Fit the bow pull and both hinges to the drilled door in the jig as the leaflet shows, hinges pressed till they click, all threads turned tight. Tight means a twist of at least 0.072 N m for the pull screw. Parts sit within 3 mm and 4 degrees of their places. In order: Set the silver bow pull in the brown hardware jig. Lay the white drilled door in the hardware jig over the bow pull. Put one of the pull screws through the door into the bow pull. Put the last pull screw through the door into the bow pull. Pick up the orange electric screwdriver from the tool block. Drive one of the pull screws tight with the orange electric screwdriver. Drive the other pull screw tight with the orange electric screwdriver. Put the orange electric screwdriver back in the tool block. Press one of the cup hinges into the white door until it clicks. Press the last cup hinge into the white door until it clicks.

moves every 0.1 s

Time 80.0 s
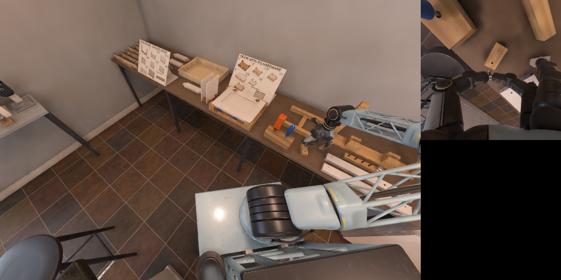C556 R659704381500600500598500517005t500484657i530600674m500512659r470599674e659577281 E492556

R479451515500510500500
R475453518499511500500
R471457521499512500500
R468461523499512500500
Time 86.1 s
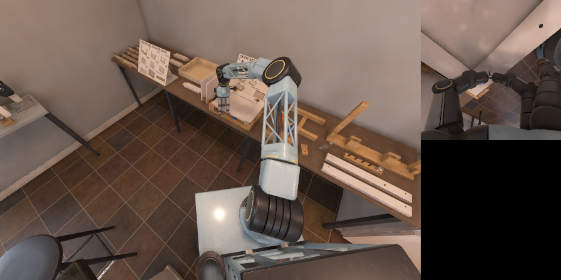C556 R525711481501600499507499400004t500484657i530600674m500511659r470599674e571592389 E492556

R500508500
R500507500
R499505500
R500503499t500502499m500497498
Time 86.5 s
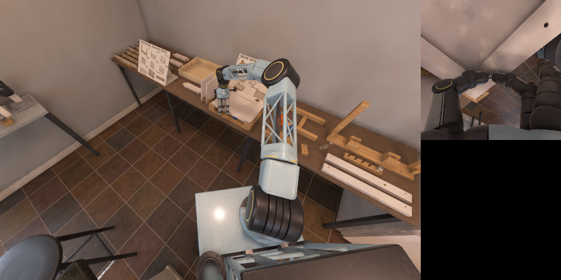C556 R525714481501600499507499400004t500484657i530600674m500511659r470599674e571594389 E492556

Rt500501500m500499500
Rt500499500m500501500
hold
R499500500t500499500
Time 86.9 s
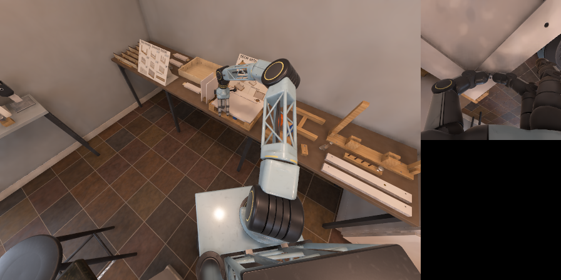C556 R525715481501600499507499400007t500483658i530600674m500513660r470599674e571594389 E492556

Rt500498500m500501500
R500500500t500496500m500503500
Rt500494500i500508496m500507500r500508496
Rt500496500i500515491m500506500r500516490
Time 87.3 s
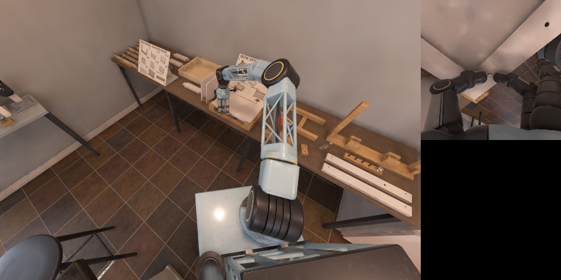C556 R525715481501600499507499400013t500479658i530602673m500516660r470601673e571594390 E492556

Rt500499500i500516489r500519488
Ri500514490r500516489
Ri500511492
Ri500507494r500505496
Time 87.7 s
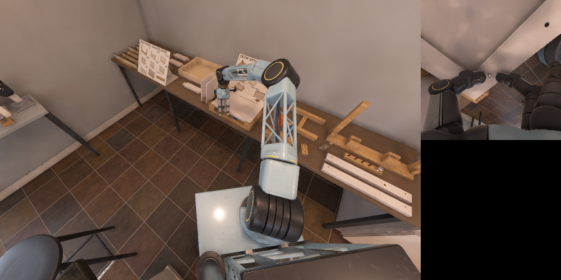C556 R525715481501600499507499400018t500478658i530621660m500520660r470621660e571594389 E492556

Ri500503497r500503497
Ri500503497
Rt500498500i500503497m500502500
R500497500
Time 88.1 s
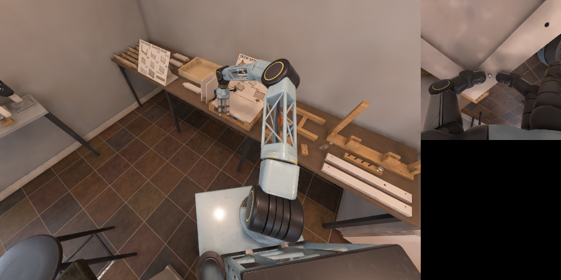C556 R525715481501600499507499400019t500478658i530621660m500520660r470624657e571594389 E492556

R500493500
R500484500i500503497
R500476500
R500464500501499499500i500503497
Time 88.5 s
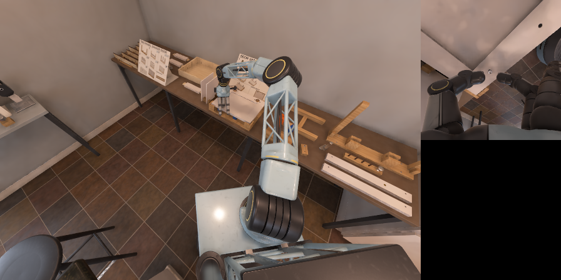C556 R525710481501600499507499400022t500477658i530619662m500522660r470624657e572591388 E492556

R501456498502498499500i500503497
R505449496503498499500i500506494
R510448493504497499500i500507494e509457479
R517448489506496498500e513453474
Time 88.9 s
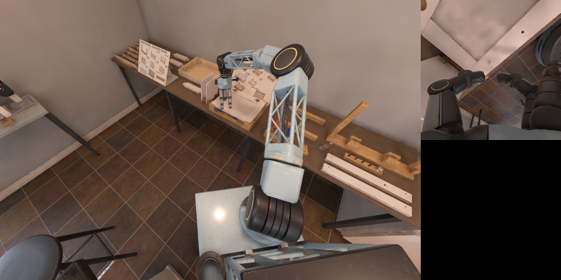C556 R527689479503600504510503401022t500476658i530619662m500522660r470624657e574576382 E492556

R521450485507495498500i500504497e518452469
R529455480507495498500i500503497
R534459478506495498500
R537465475506495497500
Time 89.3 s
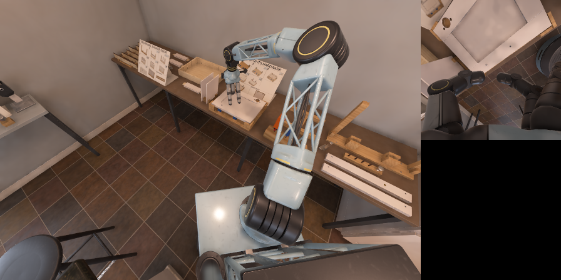C556 R538670472506599515518513403022t500476658i530624657m500522660r470624657e583556367 E492556

R540470473506495497500
R542475471506494497500
R545479471505494497500
R546483470504494497500
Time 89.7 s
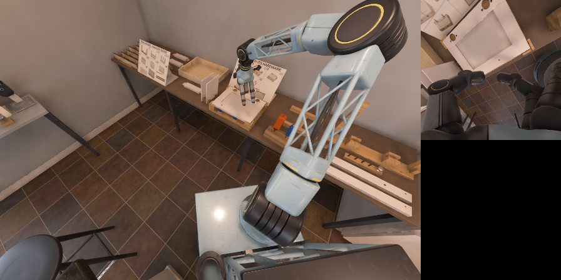C556 R555659460509597525527522406022t500476658i530625656m500522660r470624657e591541349 E492556

R547487470503495498500
R548491469503495498500
R548494469502495498500
R548497468501494498500
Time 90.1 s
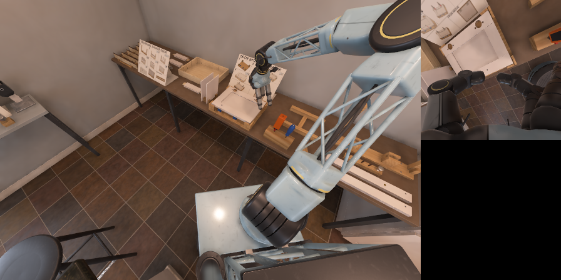C556 R572655449510595530534525409022t500476658i530625656m500522660r470624657e599532331 E492556

R549499469501494498500
R549502469500495498500
R549505469499495498500
R548508470499495498500
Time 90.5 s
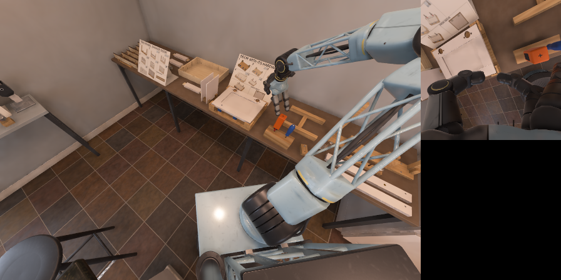C556 R594656434510594532543525413022t500476658i530625656m500522660r470624657e607528317 E492556

R548510470498495499500
R547512469498495499500
R547514470497495499500
R547517471496495499500
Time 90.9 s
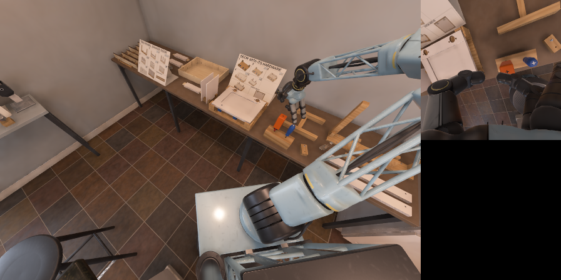C556 R614660421509595530550522416022t500476658i530625656m500522660r470624657e616530305 E492556

R546519471496495499500
R545522472496495500500
R544524472495495500500
R543528473494495500500
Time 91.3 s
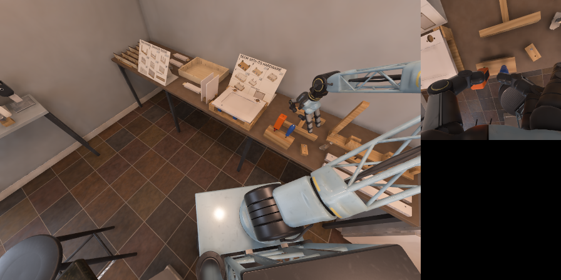C556 R633669409507596525556517419022t500476658i530625656m500522660r470624657e628537296 E492556

R542530475494495500500
R539533475493496500500
R537536477493496500500
R534540479493495501500
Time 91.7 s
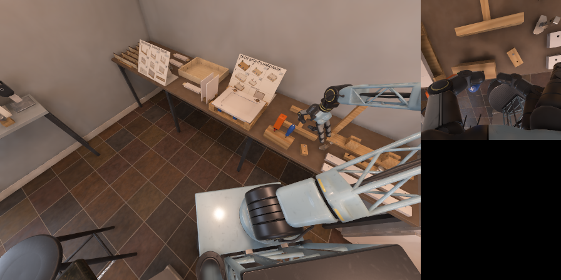C556 R649683398505598517562510422022t500476658i530625656m500522660r470624657e639548293 E492556

R531543481493495501500
R526545483493496501500
R521545487493497501500
R516544490494497500500
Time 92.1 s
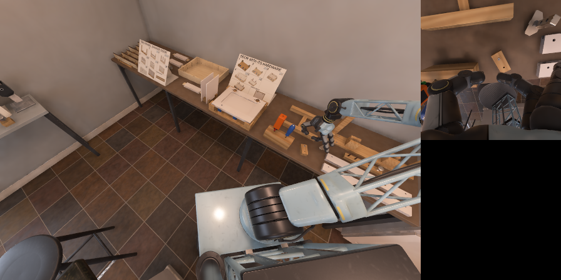C556 R660701391501600507567505426022t500476658i530625656m500522660r470624657e650563294 E492556

R512542493495497500500
R508537496496498500500
R505531497497498500500
R502522499498499500500
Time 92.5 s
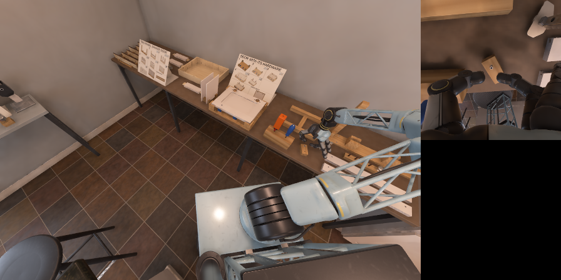C556 R664717388500600501569501428022t500476658i530625656m500522660r470624657e654574299 E492556

R501513499
R500506500
hold
hold
